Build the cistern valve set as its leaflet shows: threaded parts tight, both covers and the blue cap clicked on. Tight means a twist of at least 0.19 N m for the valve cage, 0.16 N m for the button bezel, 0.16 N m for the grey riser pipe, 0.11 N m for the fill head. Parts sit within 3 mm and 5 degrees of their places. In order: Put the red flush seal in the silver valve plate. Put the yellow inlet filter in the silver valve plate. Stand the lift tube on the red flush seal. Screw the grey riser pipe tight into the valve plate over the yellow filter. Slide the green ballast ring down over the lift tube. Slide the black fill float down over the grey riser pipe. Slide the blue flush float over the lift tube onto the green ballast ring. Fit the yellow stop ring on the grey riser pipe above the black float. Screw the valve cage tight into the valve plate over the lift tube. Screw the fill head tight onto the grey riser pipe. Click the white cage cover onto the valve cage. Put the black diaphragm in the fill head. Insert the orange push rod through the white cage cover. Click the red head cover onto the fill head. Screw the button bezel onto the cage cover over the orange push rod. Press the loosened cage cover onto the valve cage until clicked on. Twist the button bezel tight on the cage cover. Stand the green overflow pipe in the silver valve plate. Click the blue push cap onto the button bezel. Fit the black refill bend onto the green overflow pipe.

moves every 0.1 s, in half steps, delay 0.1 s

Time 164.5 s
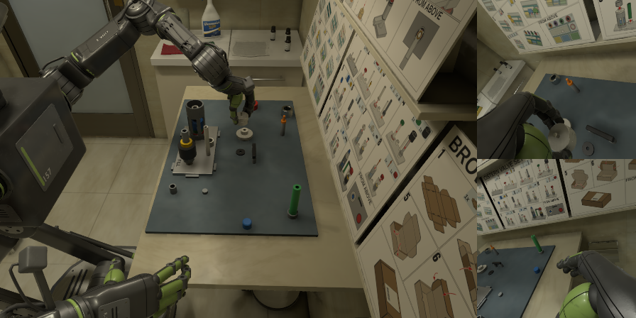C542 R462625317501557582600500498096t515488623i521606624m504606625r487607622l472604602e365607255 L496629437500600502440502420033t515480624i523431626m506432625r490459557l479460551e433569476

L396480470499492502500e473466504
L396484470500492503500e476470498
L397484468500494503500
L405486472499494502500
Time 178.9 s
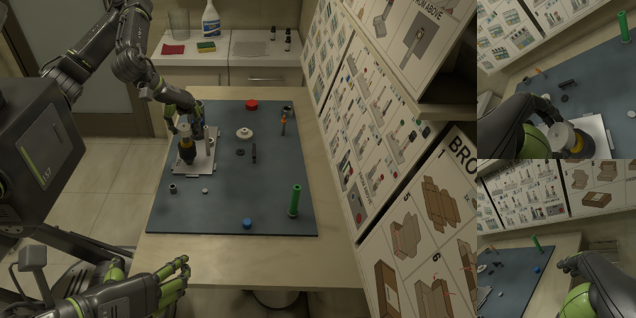C542 R462625317502557582600500498096t515488623i521606624m504606625r487607622l472604602e365607255 L461632425500600501416500446037t514480625i524428625m506428625r490459566l478461560e426566482

L499500502500404500500t501500500i500505500m500501500e515456412
L499500504500478500500t501496499i500501499m500502499
L497500503500556500500t501490499i499502500m500503499r500500499l501499498
L497500503500592500500t501486498i499503499m500506498r500500497
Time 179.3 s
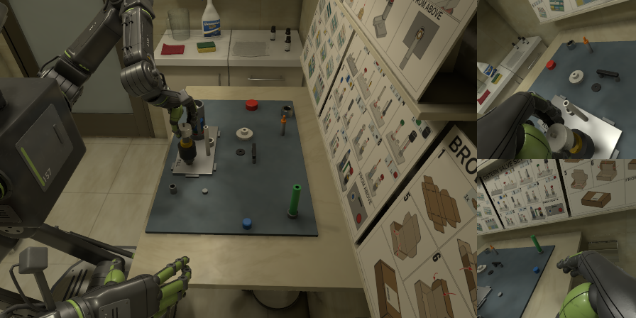C542 R462625317501557582600500498096t515488623i521606624m504606625r487607622l472604602e365607255 L461632425500600501441501419034t515480624i524431625m506430625r490459566l478461560e426562477

L497498503500600500500i499504499l501499497
L497498503500602500500t499487497i500505498m500506498r500500497l501500497
L499498502500600500500i500505499r500500497
L499498502500600500500l500500498e451562586
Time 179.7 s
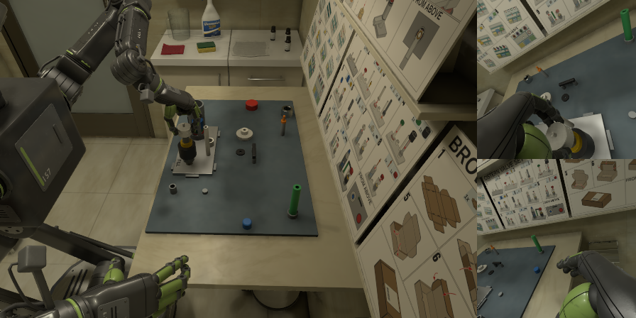C542 R462625317502557582600500498096t515488623i521606624m504606625r487607622l472604602e365607255 L461633425500600501402500480031t516477624i524431625m506430625r490459562l479460556e419572496

L499498502498600499500r500500497l500500498
L499498502498596499500
L499498502498590499500t498489498r499500497l500499498
L499498502499588502500e484538526
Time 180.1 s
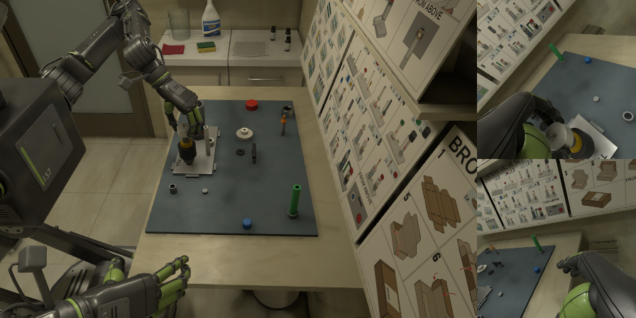C542 R462625317502557582600500498096t515488623i521606624m504606625r487607622l472604602e365607255 L461633425500600502413499550031t515477624i524431625m506430625r491460559l479460554e411585509

L499498502499588502500e502540514
L500498503500590500500m500507498r500499498l500499498e525558504
L500498503499594502500
L499498502499598502500
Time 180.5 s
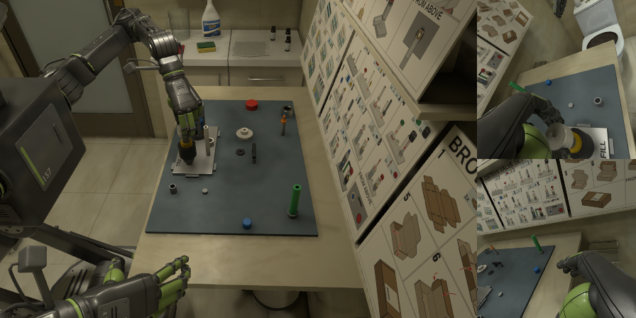C542 R462625317502557582600500498096t515488623i521606624m504606625r487607622l472604602e365607255 L460633425500600502464498593031t514477624i524431625m507430625r490459557l478459552e415595510

L499498502499600502500r500498499
L500498500499602502500
L498498499499602502500
L497498500500600500500e563502438
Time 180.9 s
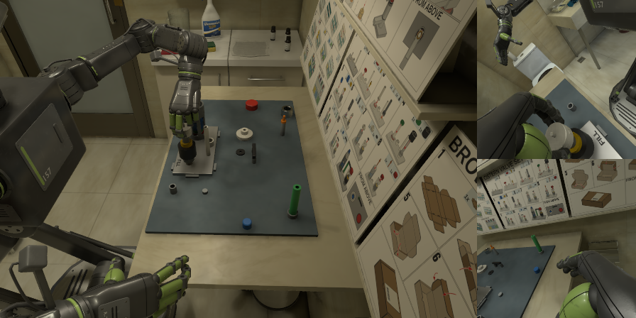C542 R462625317501557582600500498096t515488623i521606624m504606625r487607622l472604602e365607255 L460633425500600501538499593031t514477624i524432625m507430625r490457556l478459551e428599500

L498498499502600501500e558488431
L498498499502582501500
L498498499502542501500
L496498499500512500500
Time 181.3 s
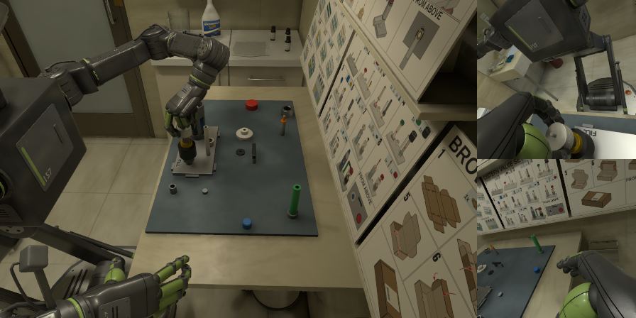C542 R462625317501557582600500498096t515488623i521606624m504606625r487607622l472604602e365608255 L460633425500600501584499555031t515478624i524432625m507431625r490457556l478459551e436598491

L496498499
hold
L497498497502512501500t500493499i499502500m500503499
L497498497502538501500t500499500i500501500m500501500
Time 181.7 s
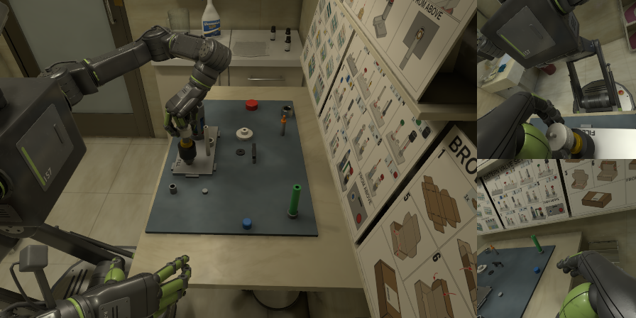C542 R462625317501557582600500498096t515488623i521606624m504606625r487607622l472604602e365607255 L460633425500600500587500549031t515478625i524432625m507431625r490457556l478459551e437598489

L497498497502524501500t500502500i500498500m500498500e514496480
L497496497501466498500t499504500i500496500m500496500
L497496500501416498500t499505500i500491500m500492500r500501502l500501501e455492559
L497498503500398500500t499504500i500492500r500501504l500501503
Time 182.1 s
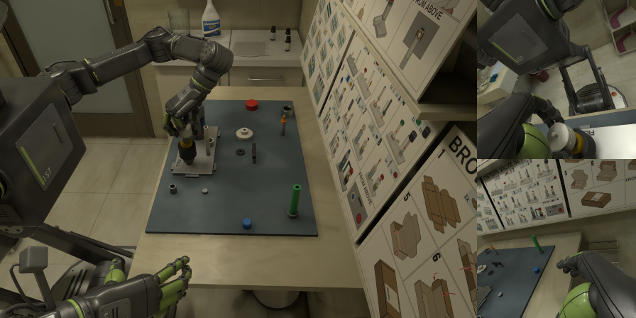C542 R462625317501557582600500498096t515488623i521606624m504606625r487607622l472604602e365607255 L460633424500600501584499554038t515482625i524429625m507428625r490457556l478459551e435597492

L497498503500396500500i500495500m500496500
L499498502500394500500t500500499r500501506l501501505e433494564
L502498501500394500500i499501500
L500498503498396499500t501499500r500500504l500500503
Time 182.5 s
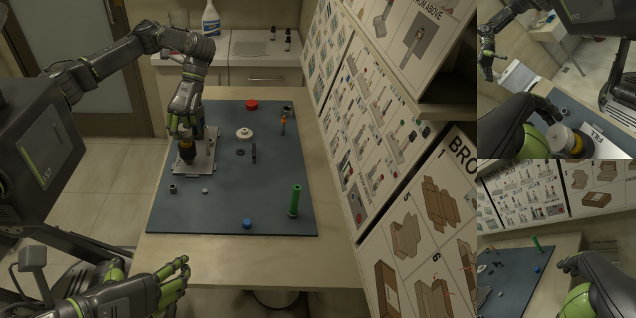C542 R462625317501557582600500498096t515488623i521606624m504606625r487607622l472604602e365607255 L460633424500600502521498598047t514484624i524422625m507423625r490459561l478460556e421596505

L499498502498398499500r500500502l500500502e440478536
L499498502498406499500t500499500r500500502l500500502
L500496500498412499500e468468511
L500498500498414499500
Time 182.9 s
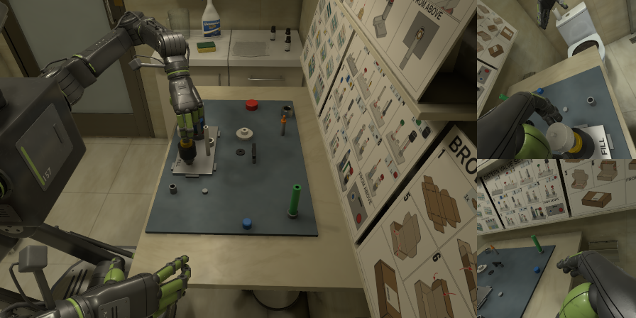C542 R462625317501557582600500498096t515488623i521606624m504606625r487607622l472604602e365607255 L461633425500600502450498586045t515483624i523423625m507423625r490459565l478460559e411591511

L499498502500414500500r500501501
L499498502500410500500l501501501
L502498501500406500500
L502498501500404500500e542438441
